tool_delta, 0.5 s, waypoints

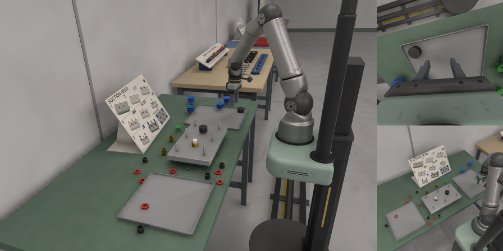R 228 602 1518, 0 100 -1, -46 -1 -89, 52. Base. Camera 700, -2 44 90, 100 5 0

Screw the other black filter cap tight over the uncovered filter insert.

R509417526501500484500 B500500500
